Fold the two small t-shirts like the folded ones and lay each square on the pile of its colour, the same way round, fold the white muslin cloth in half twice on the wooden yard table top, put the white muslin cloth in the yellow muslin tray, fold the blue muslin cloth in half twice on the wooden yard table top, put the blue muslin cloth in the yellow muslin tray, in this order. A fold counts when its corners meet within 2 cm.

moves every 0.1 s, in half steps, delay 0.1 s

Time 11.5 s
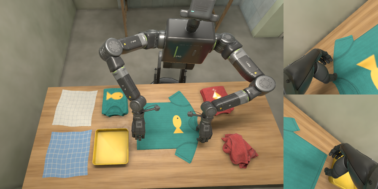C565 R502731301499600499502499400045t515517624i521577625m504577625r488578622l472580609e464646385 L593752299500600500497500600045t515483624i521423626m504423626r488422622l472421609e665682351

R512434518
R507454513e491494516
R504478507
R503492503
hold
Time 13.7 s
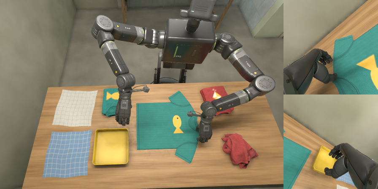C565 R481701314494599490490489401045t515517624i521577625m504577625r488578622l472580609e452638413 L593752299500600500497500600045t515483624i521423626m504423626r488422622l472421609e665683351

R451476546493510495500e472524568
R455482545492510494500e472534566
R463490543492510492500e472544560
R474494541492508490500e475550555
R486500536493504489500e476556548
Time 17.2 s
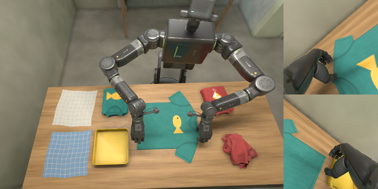C565 R501731296500600500503500400045t515517624i521577625m504577625r488578622l472580609e454684385 L593752299500600500497500600045t515483624i521423626m504423626r488422622l472421609e665683351

R496520501
R494524501
R492530502
R492538502 L500500500
R492546502
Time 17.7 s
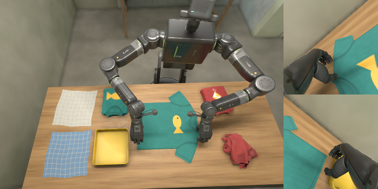C565 R499738296500600500503500400045t515517624i521577625m504577625r488578622l472580609e454687386 L593752299500600500497500600045t515483624i521423626m504423626r488422622l472421609e665683351

R494550501 L500502500
R497552503e502518502 L500502502
R498550502e504514499 L500504502
R498548502 L500508502
R500544502 L500516502
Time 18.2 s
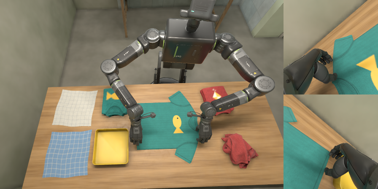C565 R498752296500600500503500400045t515517624i521577625m504577625r488578622l472580609e454692386 L593753298500600500497500600045t515483624i521423626m504423626r488422622l472421609e665683351

R502534502 L498524502
R502528502 L500528502
R500520502 L500526502
R500514502 L500522502
R500506502 L500510502e493504497
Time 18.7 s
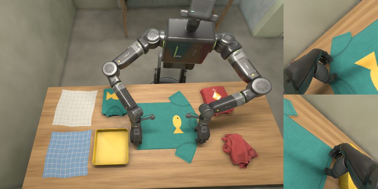C565 R497761296500600500503500400045t515517624i521577625m504577625r488578622l472580609e455696386 L593760299500600500497500600045t515483624i521423626m504423626r488422622l472421609e664687350

Le498496498
R502498502
hold
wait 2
R500500502 L502502502
R500502502 L502504502
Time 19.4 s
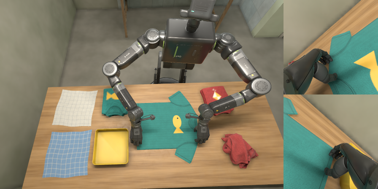C565 R498762296500600500503500400045t515517624i521577625m504577625r488578622l472580609e455696386 L593761299500600500498500600045t515483624i521423626m504423626r488422622l472421609e663687350

hold
hold
L500498502
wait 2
R500500502 L502500502
R500502502 L500502502
L500502502
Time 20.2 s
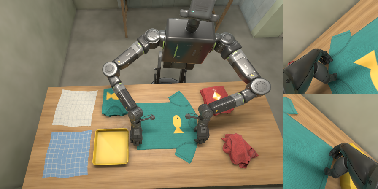C565 R497762296500600500503500400045t515517624i521577625m504577625r488578622l472580609e455697386 L593762299500600500497500600045t515483624i521423626m504423626r488422622l472421609e663688350

hold
hold
R502502502 L502500502
Rm500500501 L502502502
R500502502 L502502502
hold
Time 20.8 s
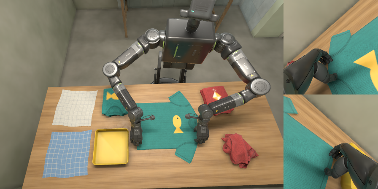C565 R498763296500600500503500400045t515517624i521577625m504577625r488578622l472580609e456697386 L593763299500600500497500600045t515483624i521423626m504423626r488422622l472421609e663688350

hold
R500502502498500500500t501502500i500499500m500499500r500495500l500496500 L500502502498500500500t500499500i500501500m500501500r500501500l500501500
Rt501508499i500496499m500498499r500493500l500493500 Lt500498500i500502500m500502500r500503500l500502500
R501502504498500500500t502517498i500491499m500495499 L502502502498500500500t500493499i500505499m500502499r500507500l500507500
Rt502524495i500488498m500493499 Lt501485498i500509499m500504499
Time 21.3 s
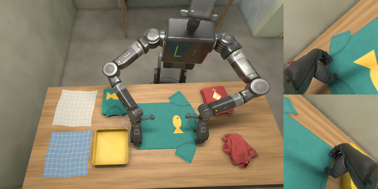C565 R497763296500600499503499400039t515521624i521574625m504575625r488572622l472575609e455697386 L593763299500600499498501600043t515483624i521424626m504425625r488424622l472422609e663688350

Rt501517496r500497500l500497500 Lt501481496i500510498m500505499r500505500l500505500
Rt500506499m500495500r500495500l500495500 Lt501488498r500503500l500503500
Rt499498501i500499500m500498500 Li500504499m500504500r500505500l500504500
Rt499491503i500503501m500501501r499500500l500501500 Lt500502501i500501500l500505500
Rt499486503i500507502m500504501r500505500l500505500 Lt499504502i500500501r500504500
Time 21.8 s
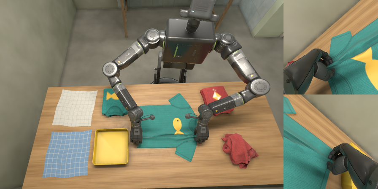C565 R497763296500600498503498400014t516537621i521564623m504567624r488567622l472569609e455698386 L593763298500600498498502600018t516466622i521435624m504431624r488433622l472431609e663689350

Rt499485503i500507502m500505501r500506500l500506500 Lt499505502r500503500l500503500
Rt499487502i500506501m500505501 L500500502
Rt499490501i500505500 Lt500503501m500501501r500502500l500502500
Rt500492501i500504500m500502501 Lt500503501
Lr500502500l501502500
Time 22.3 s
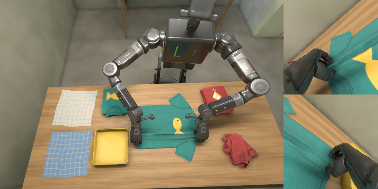C565 R498763296500600498503498400036t515522624i521573625m504573625r488573622l472575609e455697386 L593763298500600498497502600021t516469623i521435625m504432625r488437622l472435610e663689350

Rt500500501i500501500r500496500l500496500 Lt500504501r499500500l501500500
Rt501513498i500494499m500497499 Lt500505501i500498501m500499500r499497500l500497500
Rt502525493i500487497m500494498 Lt499506501i500496501m500498500r500493500l500493500
Rt503533488i500483496m500491497r500498500l500498500 Lr500492500l500493500
Rt502521493i500489498m500493499r500497500l500497500 Lt499506501i500496500m500498500
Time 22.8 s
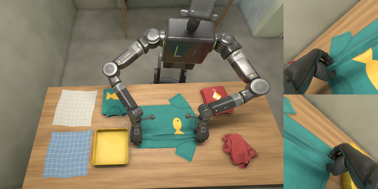C565 R497763296500600498503498400015t516537621i521565623m504569624r488569622l472571610e455697386 L593763298500600498497502600025t515472624i521433625m504431625r487433622l472431610e663689350

Rt500503500i500497500r500496500l500496500 Lt500506501r500498500
Rt499494504i500499501m500499501r500495500l501495500 Lt500506501i500497500
Rt499492504i500500501r500495500l501495500 Lt500506500
Rt499493503m500500501r500497500l500497500 Lt500499500i500501500m500501500r500505500l500504500
Rt499491503i500503501m500501501r500501500l500501500 Lt501490498i500505499m500503499l500505500
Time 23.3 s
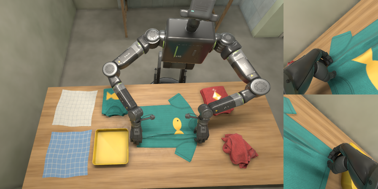C565 R497763296500600498503498400006t516541621i521561624m504564624r488562622l473565610e455698386 L593763298500600499497501600031t515475624i521429625m504430625r487430622l473428610e663689350

Rt499488503i500505501m500503501r500505500l500505500 Lt502480495i500510498m500505499
Rt499488502i500506501m500504501r500506500l500505500 Lt503473491i500513497m500507498r500502500
Rt500489502i500505501r500504500 Lt501483494i500509498r500502500l500502500
Rt500491501i500504501m500503501 Lt500497500i500503500m500503500r500503500l500503500
Rt500499501i500502501m500501501r500496500l500497500 Li500503500r500503500l500503500
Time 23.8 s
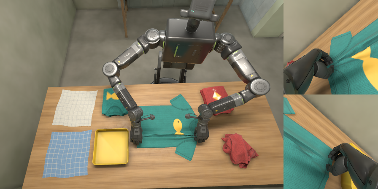C565 R498763296500600498503498400023t515529624i521567625m504567625r488568622l472569610e455697386 L593763299500600499497501600003t517455619i521439624m504436624r487436622l472434610e663689350

Rt501508499i500497500m500499500r500495500l500495500 Lt499501501r500503500l500503500
Rt501518496i500491498m500496499 Lt499502501i500501500r500503500l500503500
Rt502526491i500487496m500493498r500498500 Lt499504502
Rt503527488i499485495m500491497r500498500l500498500 Lt500500501i500502500m500502500r500502500
Rt502517492r500497500l500498500 Lt500497499i500503499
